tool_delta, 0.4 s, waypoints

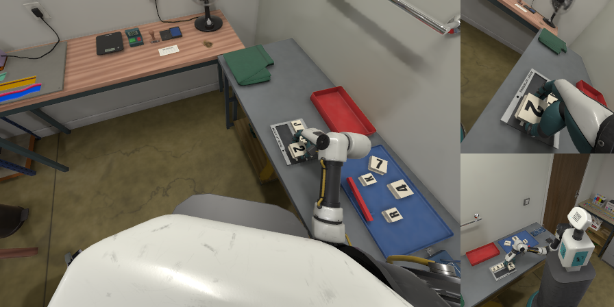R 278 622 332, -11 99 -2, -25 -1 97, 56, tips 15 10 124, 23 81 125, 7 81 125, -10 43 56, -22 42 51. Base. Head 10 62. Camera 683, -1 89 45, 100 1 0

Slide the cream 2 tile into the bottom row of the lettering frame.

R499501527500495500485t500511500i500495499m500495499r500499500l500500500 B500500500
